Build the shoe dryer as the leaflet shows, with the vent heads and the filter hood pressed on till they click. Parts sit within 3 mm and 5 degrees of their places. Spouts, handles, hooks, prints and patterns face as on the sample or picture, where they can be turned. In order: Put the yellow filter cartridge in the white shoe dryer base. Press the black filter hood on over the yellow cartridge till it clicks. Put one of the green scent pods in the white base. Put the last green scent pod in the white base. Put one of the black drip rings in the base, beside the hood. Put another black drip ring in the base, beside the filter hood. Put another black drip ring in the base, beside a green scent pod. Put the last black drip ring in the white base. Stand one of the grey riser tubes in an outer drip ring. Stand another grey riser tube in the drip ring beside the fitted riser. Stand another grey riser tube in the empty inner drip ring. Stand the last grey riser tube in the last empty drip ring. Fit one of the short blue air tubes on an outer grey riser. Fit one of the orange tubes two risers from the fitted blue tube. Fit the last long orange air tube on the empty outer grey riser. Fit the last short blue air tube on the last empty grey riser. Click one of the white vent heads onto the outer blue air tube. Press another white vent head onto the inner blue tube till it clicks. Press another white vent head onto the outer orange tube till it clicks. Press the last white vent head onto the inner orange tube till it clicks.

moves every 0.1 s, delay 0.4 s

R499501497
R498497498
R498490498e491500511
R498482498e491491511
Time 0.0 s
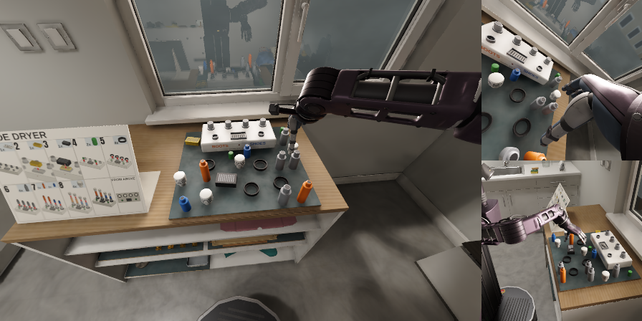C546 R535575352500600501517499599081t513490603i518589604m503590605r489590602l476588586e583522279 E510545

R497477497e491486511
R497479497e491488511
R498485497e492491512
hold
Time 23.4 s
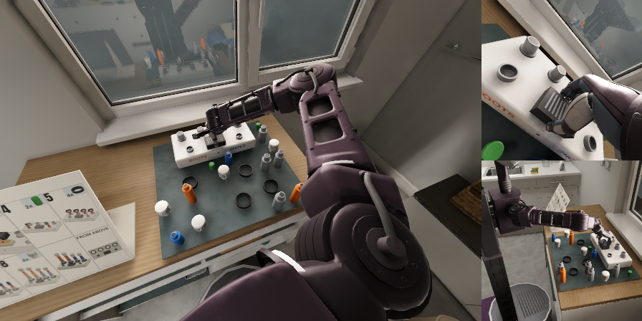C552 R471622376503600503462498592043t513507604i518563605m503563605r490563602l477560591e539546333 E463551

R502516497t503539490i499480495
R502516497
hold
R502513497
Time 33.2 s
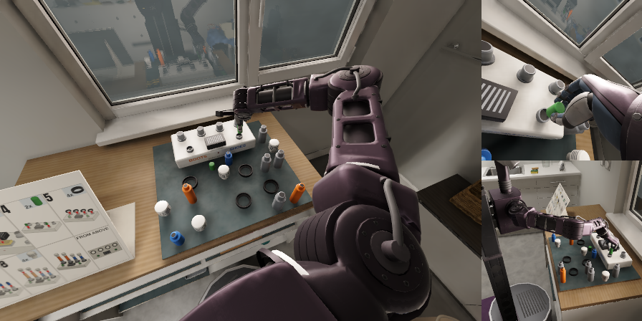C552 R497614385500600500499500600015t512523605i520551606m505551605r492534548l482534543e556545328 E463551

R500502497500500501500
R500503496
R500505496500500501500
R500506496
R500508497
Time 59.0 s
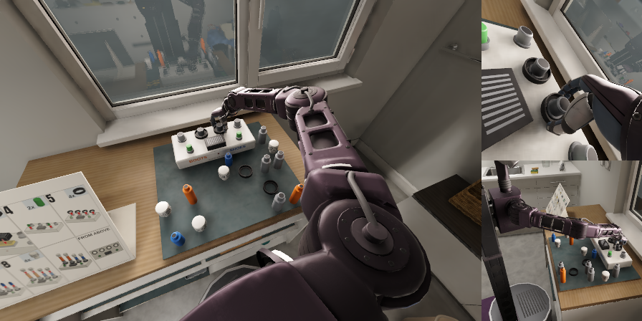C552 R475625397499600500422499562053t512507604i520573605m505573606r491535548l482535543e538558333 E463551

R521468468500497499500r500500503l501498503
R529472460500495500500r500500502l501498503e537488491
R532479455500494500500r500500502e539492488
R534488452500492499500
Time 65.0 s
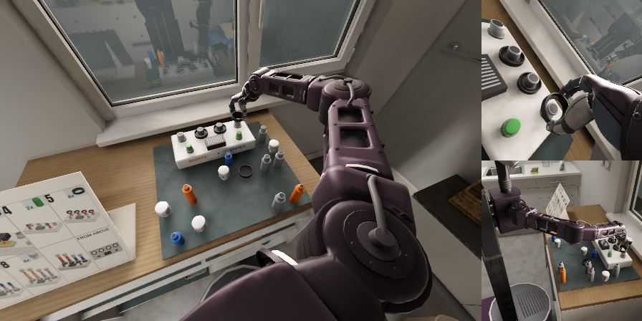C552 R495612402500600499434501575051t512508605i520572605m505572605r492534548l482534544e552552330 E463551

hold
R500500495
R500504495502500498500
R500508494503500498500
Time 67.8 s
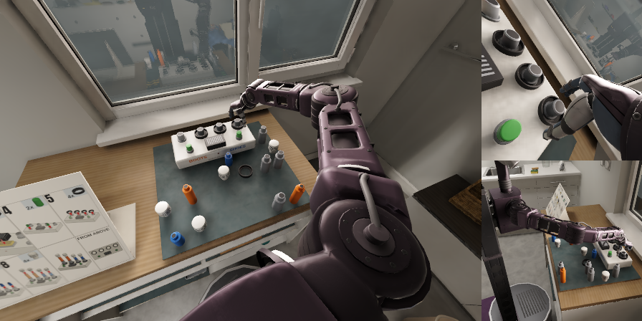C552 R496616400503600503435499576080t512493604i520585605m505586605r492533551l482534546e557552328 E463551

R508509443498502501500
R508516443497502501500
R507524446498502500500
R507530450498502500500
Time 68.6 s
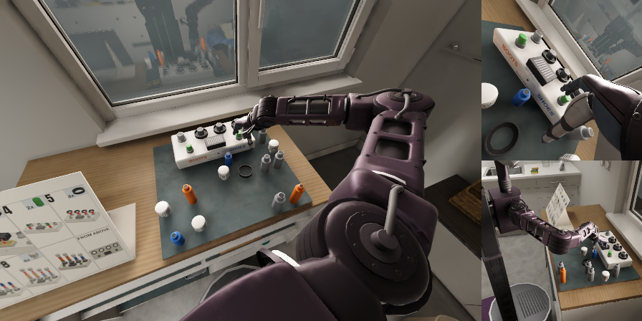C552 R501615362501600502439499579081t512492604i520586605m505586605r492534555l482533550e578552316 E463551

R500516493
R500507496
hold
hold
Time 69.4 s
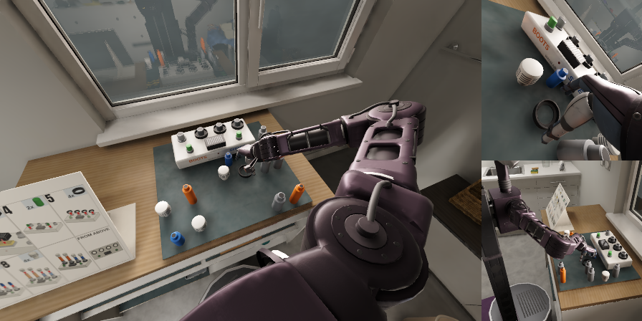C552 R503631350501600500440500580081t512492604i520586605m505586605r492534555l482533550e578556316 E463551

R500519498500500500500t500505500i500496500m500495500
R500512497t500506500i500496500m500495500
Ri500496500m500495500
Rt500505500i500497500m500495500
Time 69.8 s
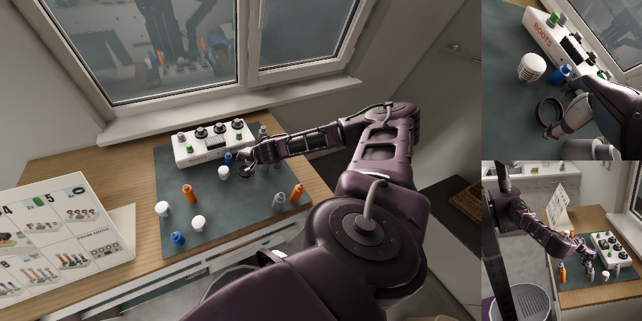C552 R504636350500600500440500580071t513498604i520583606m505581605r492534555l482533550e577557317 E463551

Rt500505500i500497500m500495500
Rt500505500i500497500m500495500
Rt500505500i500497500m500495500
Rt500499500i500497500m501500500
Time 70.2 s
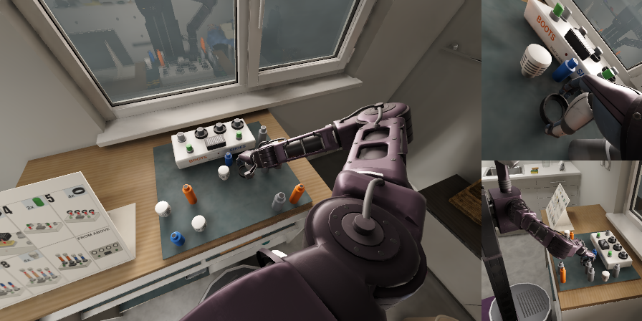C552 R504639350500600500440500580060t513504604i520577606m505575605r492534555l482533550e575558318 E463551

Rt500499500i500497500m500501500
Ri500496500
Rt500503500i500501500m500499500
Rt500509500i500499500m500496500r499500499l500500499
Rt500513499i500497500m500494499r500500497l500500498
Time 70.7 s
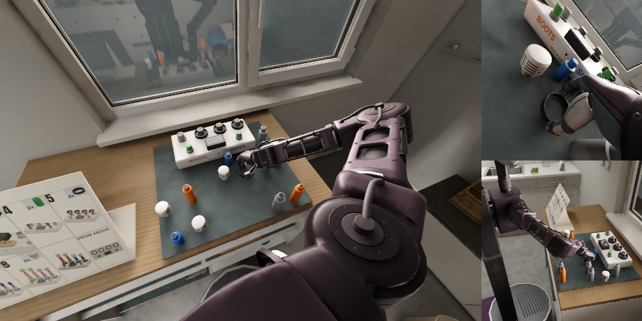C552 R504639350500600500440500580055t513506604i520574606m505573605r492534555l482533550e575558318 E463551

R500501496t500513499i500494500m500494499l501500498
Ri499493500m500492499l501500498
Rt501512499r500500498l501500498
Rr500500498l500500498
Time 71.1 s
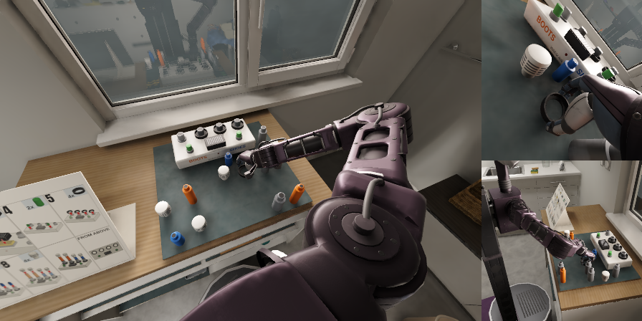C552 R504639350500600500440500580053t513508604i520574606m505572605r492534554l482533549e575558318 E463551

Rr500500498l500500498
R501494498r500500498l500500498
R501483498
R497468499t500512499r499500498l500501499
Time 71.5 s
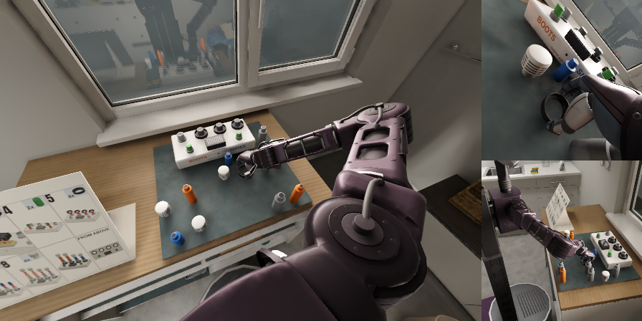C552 R504639350500600500440500580052t513508604i520573606m505572605r492533551l483533546e575558318 E463551

R491456501
R480453506
R468458512500499500500r500501499l500501499
R456467518500498500500e460490529
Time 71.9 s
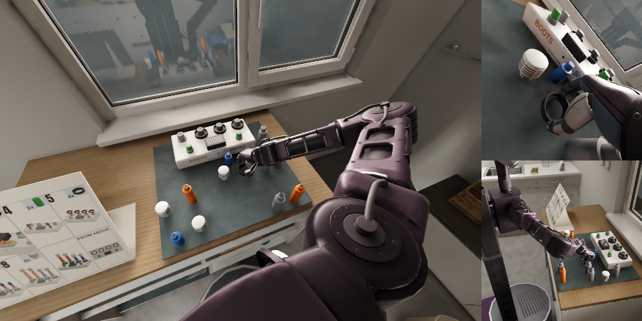C552 R504633350500600500440500580052t513508604i520573606m505572605r492533549l483533544e578556316 E463551

R449476521e449490532
R447482522500498500500e444493530
R446487522500498500500r500501499l500501499
R447491523500498500500
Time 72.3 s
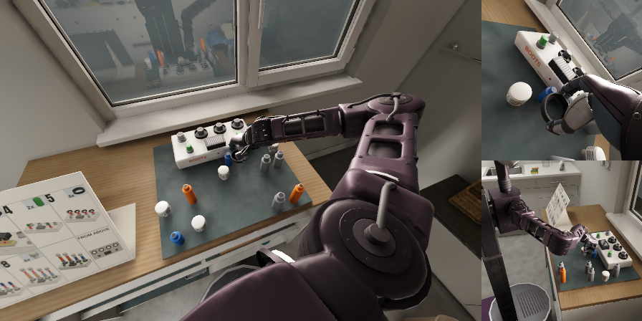C552 R492616355500600500439500579052t513508604i520573606m505572605r492534548l482534543e572552321 E463551

R446494523500498500500
R445498522500498500500
R445500522501498500500
R447503521
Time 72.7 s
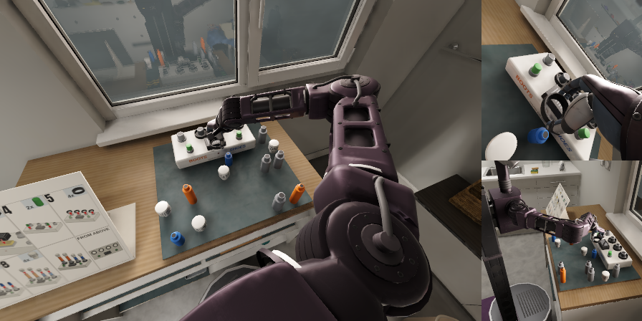C552 R472610365500600500437500578052t513508604i520573606m505572605r492535547l482535543e552549330 E463551

R449507520501499500500
R458510516
R472514509
R487513503
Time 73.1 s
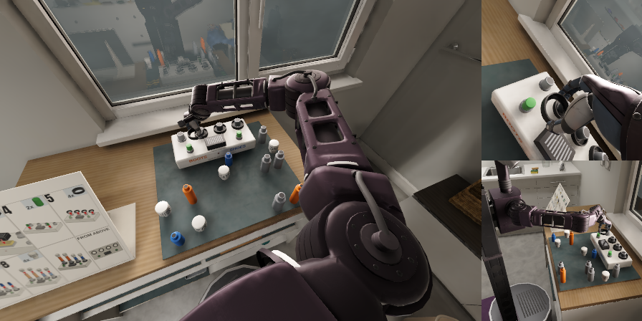C552 R450609375501600499435501576052t513508604i520573606m505572605r492535547l482535542e530550333 E463551

R497509499
hold
hold
hold
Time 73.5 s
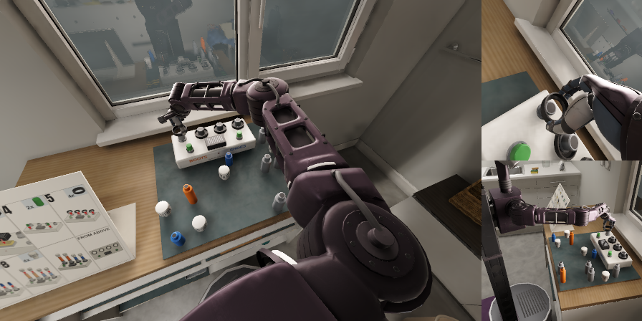C552 R437614381501600499435501576052t513508604i520573606m505572605r492535547l482535542e514554332 E463551

hold
hold
R502499496
R502499496
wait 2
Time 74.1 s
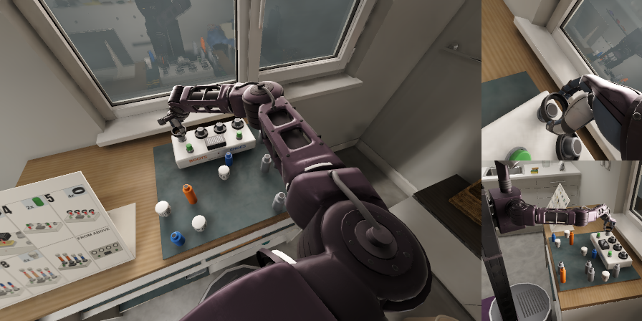C552 R437615381500600500435500576052t513508604i520573606m505572605r492535547l482535542e513554331 E463551

R502504495e486508496
R502509494e485510496
R501510494
R501510494501500500500
R502510494
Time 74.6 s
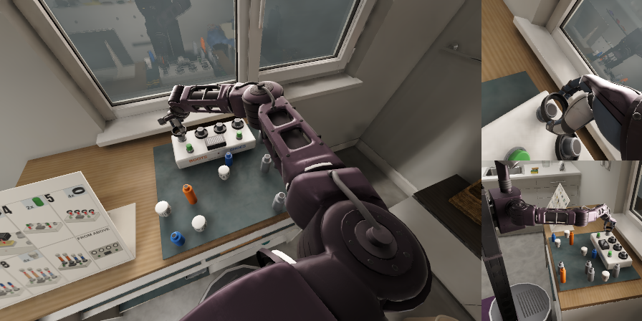C552 R437615381500600500435500576052t513508604i520573606m505572605r492535547l482535542e513554331 E463551

R502512494
R502511494
R502509494
R502507494
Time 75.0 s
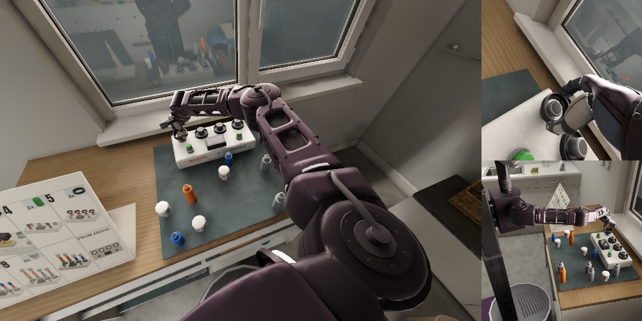C552 R437620381500600501435500576052t513508604i520573606m505572605r492535547l482535542e512556331 E463551

R502506494
hold
R502501494
hold
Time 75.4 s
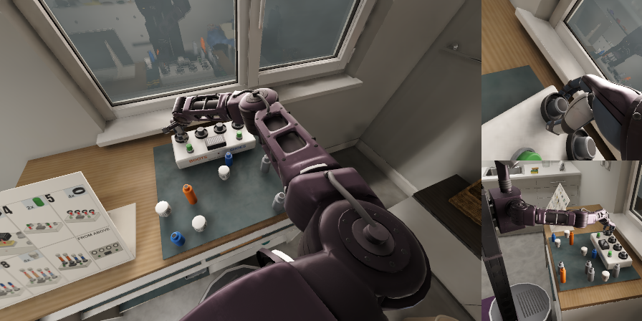C552 R437624381500600500435500576052t513508604i520573606m505572605r492535547l482535542e511559331 E463551

Rt499512499i500494500r500501500
hold
Rt500506500i500497500m500496500
R502499494t501500500i499500500m500499500r500499500
R502498494t501498500i500502500m500502500
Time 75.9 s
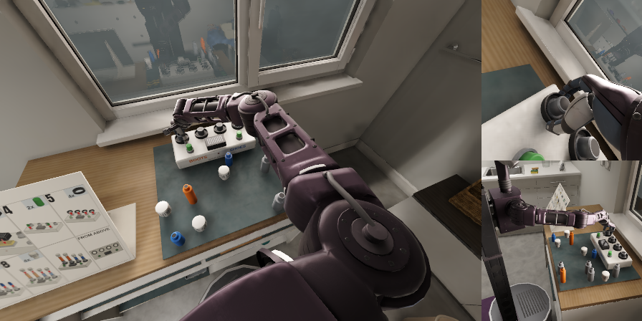C552 R437625381500600501435500576052t513508604i520573606m505572605r492535547l482535542e511559331 E463551

R502497494t500496500i500504500m500504500
R504491494t500491500i500509500m500508500r500500501l500499501
R506482493i500507500r500501504l500498504
R516474492t500495500i500502500m500504500r500499505l500499503
R530471489r500499503l501498503
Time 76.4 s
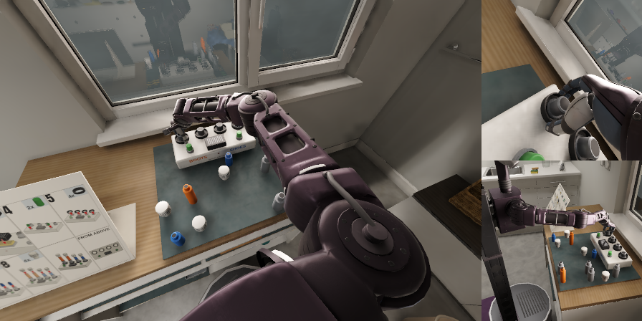C552 R437625381500600500435500576055t513506604i520574606m505573605r492535547l482535542e511559331 E463551

R543473486r500500502l501499504e540484505
R551478484r500500502
R554485484500501499500
R556490483499502499500r500500502
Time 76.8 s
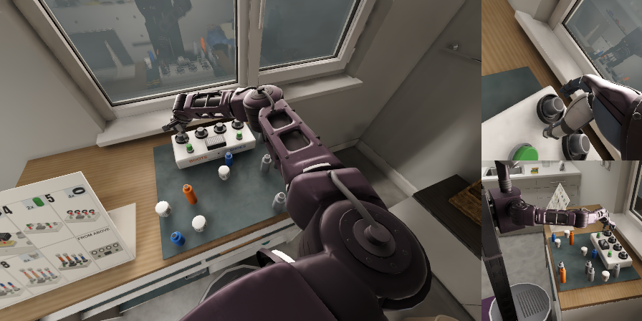C552 R441617380500600501435499576070t513498604i520581606m505580605r492535551l482534546e520554333 E463551

R557494483l500500501
R558496483499501500500r500500502
R558498484499501500500
R557500484499502499500
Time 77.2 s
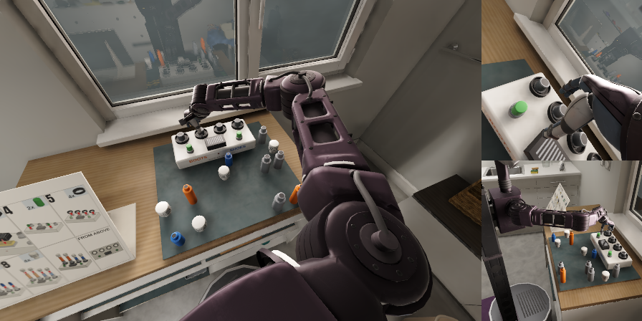C552 R459609376500600502435499576070t513498605i520580606m505580605r492534553l482533549e542549332 E463551

R557501484
R557503483499501499500
R556504483499501500500
R556505483
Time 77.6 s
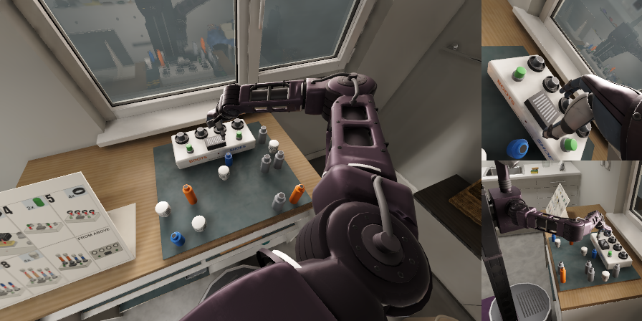C552 R482607371499600501437499578070t513498605i520580606m505580605r492534555l482533550e563549326 E463551

R556506484500501499500
R556507484500501499500
R554508484e523504470
R552510485499501500500e519505472
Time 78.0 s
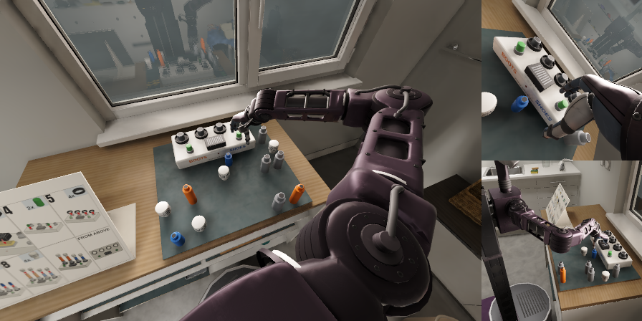C552 R504608366499600500438499579070t513498605i520580606m505580605r492534556l482533550e582550313 E463551

R544511487e513505479
R531512490
R517510493
R507507496
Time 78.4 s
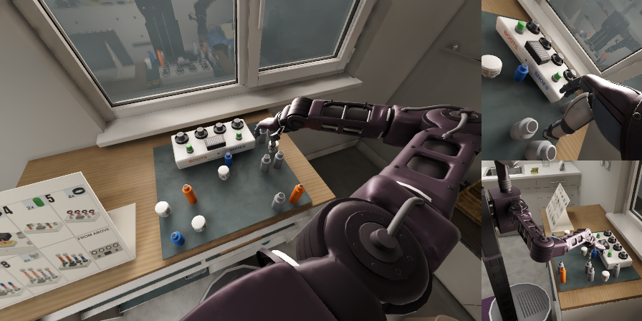C552 R526611361500600501439499579070t513498605i520580606m505580605r492534556l482533550e595552297 E463551

hold
hold
hold
R498507498t500505500i500497500m500495500
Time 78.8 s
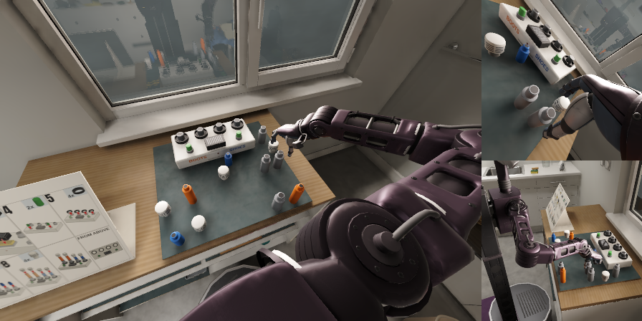C552 R537615358500600500440500580070t513498605i520580606m505580605r492534556l482533550e599552290 E463551

R497516498
R498524498t500505500i500497500m500495500
R499527497t500505500i500497500m500495500
R499524497t500505500i500497500m500495500
R499517496i500497500m500495500
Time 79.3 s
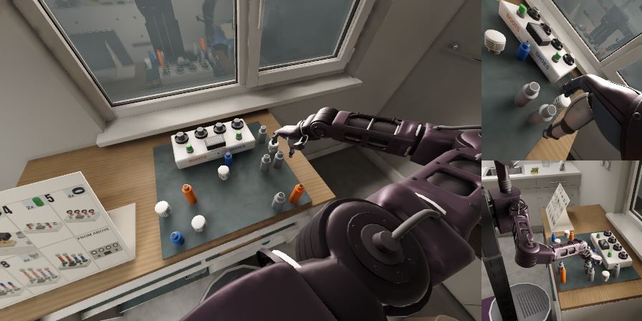C552 R537618358500600500440500580063t513502605i520578606m505577605r492534556l482533550e598552292 E463551

R499509497t499504500i500497500m500495500
Rt499504500i500497500m500495500
Rt500504500i500497500m500495500
Rt500504500i500497500m500495500
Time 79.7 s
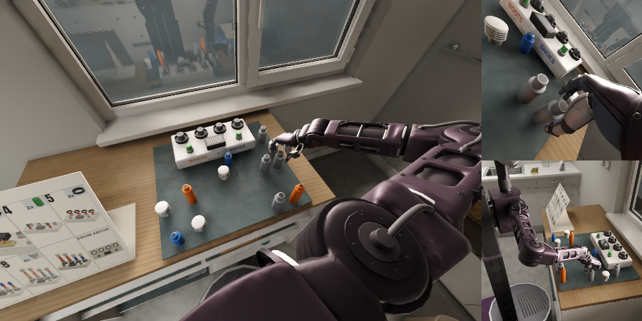C552 R537626358500600500440500580054t513506605i520575606m505572605r492534556l482533550e596552295 E463551

Rt500504500i500496500m500495500
Rt500504500m500495500
Rt500504500i500496500m500494500
Rt500504500i500495500m500494500
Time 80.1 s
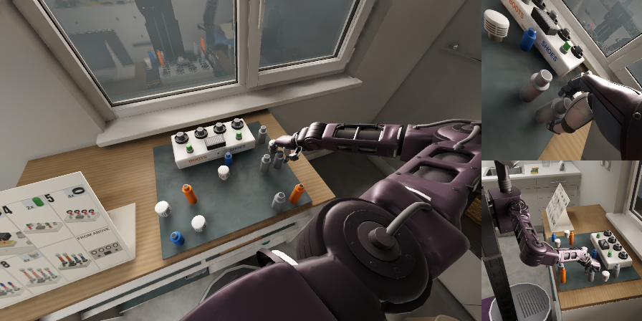C552 R537627358500600500440500580045t513511605i520571606m505566606r492534556l482533550e596552295 E463551

Rt500504500i500495500m500494500
Rt500499500i500494500m500500499
Ri500494500
Ri500493499
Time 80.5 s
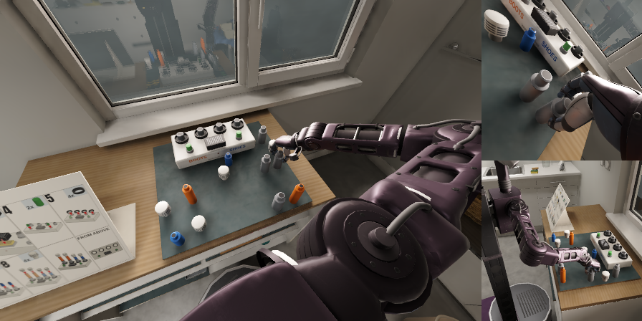C552 R537627358500600500440500580036t513515605i520567606m505559606r492534556l482533550e596552295 E463551

Ri500493500
Rt500503500i500499500
Rt501514498i499496499m500495499r500500499l500500499
R498501496t502524494i499491497m500491497r500500497l500500498
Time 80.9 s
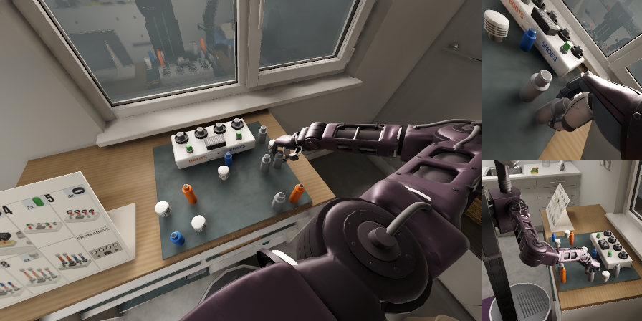C552 R537627358500600500440500580033t513514605i520560606m505559605r492534556l482533550e596552295 E463551

Rt503528491i498486495m500488495l501500498
Rt502526492i498485495l501500498
Rt502523494i498485496m499488497r499500498l501501498
Rt501519496i499487497m499491498r499500498
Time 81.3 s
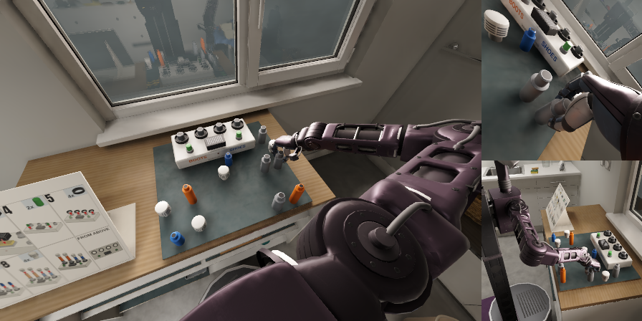C552 R537627358500600500440500580030t513516605i520558606m505558605r492534555l482533550e596552295 E463551

Rt502519495r500500498l500500498
R499494497t502520495i498488497r500500498l500500498
R498484498r500500498
R494471503
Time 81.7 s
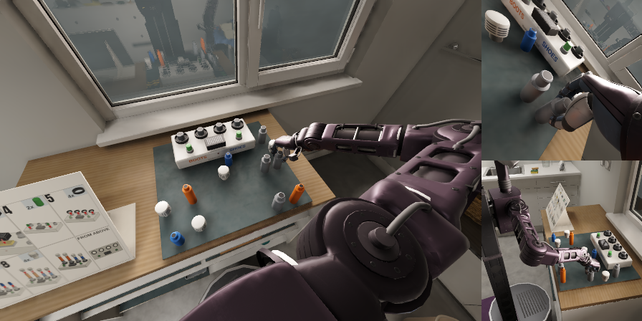C552 R536627358500600500440500580028t513517604i520558605m505557605r492534552l483533547e596552295 E463551

R486462512r500501498l500501498
R477461521500499500500
R471465528
R467470533500498500500
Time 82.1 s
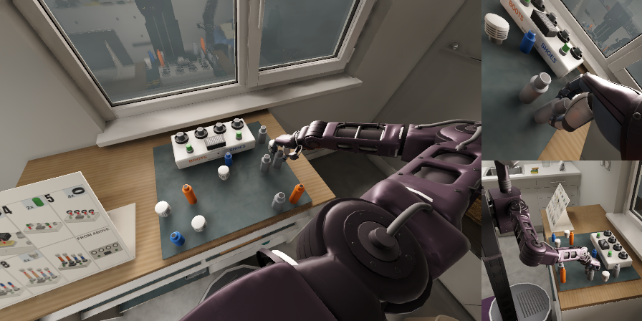C552 R536623358500600500440500580028t513516604i520558606m505557605r492534550l482533545e597552294 E463551

R464474536500498500500r500501499l500501499
R463479537500498500500
R462483538501498500500t502521494i499487496m500491496l500501500
R462487538501498500500t502524494i498486496m500489496
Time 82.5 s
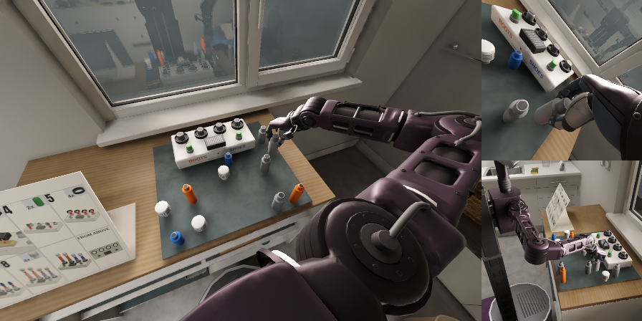C552 R527609368500600500439500579028t513516604i520558606m505557605r492535548l482534543e590551304 E463551

R462490537500498500500t503526492i498485495m500488495
R462494537500498500500t503528491i498484495
R463498536
R470504529
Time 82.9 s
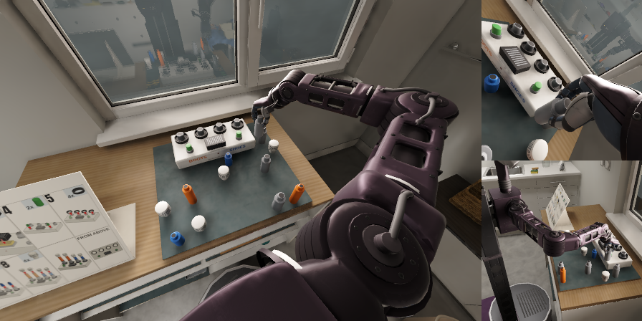C552 R513601384500600500436500577028t513516604i520558606m505557605r492536547l482535543e576549318 E463551

R480510518e449503519
R491511506
R498505500502500499500
Rt503524493i497486496m499489496
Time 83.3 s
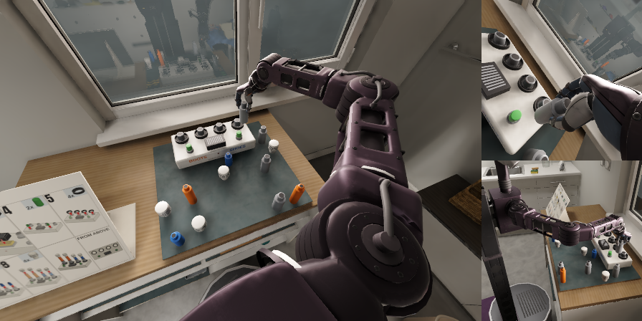C552 R498599400500600499435501576028t513517604i521557606m506557605r492536547l482535543e556549328 E463551

Rt502520495i498488497m499492497
hold
R500499494500500500500
hold
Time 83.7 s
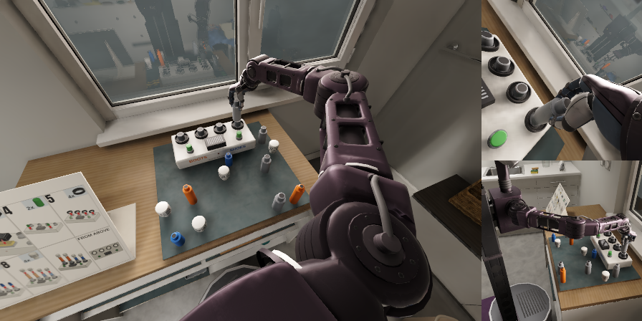C552 R494602404500600500434500575028t513517604i521557606m506557605r492536547l482535543e551548330 E463551

R501500495501500500500
R502501496502500500500
R502503496502500500500
R501506495
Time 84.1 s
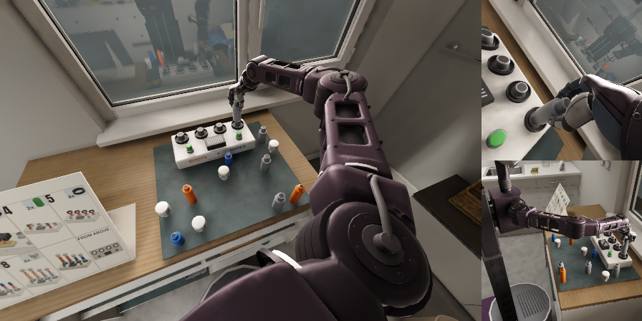C552 R494603404500600500434500575028t513516604i521558606m505557605r492536547l482535543e551548330 E463551

R501509495
R500512495
R500514495
R500516494t502521495i498487496m500491497
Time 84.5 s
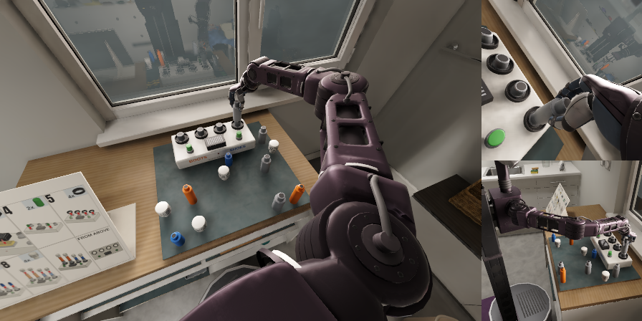C552 R495604404500600501434499575028t513516604i521558606m505557605r492536547l482535543e552549330 E463551

R502518495t502524493i498486495m500490496
R503518496t502526492i497485495m500489496
R503513496t503528491i497484495m500488495
R501505495
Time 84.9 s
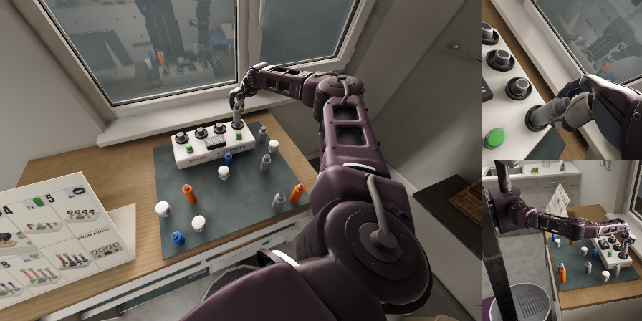C552 R494608405499600502434498575028t513516604i521558606m505557605r492536547l482535543e551551331 E463551

R501501494
hold
hold
R501501494t502522495i499488497m499491497
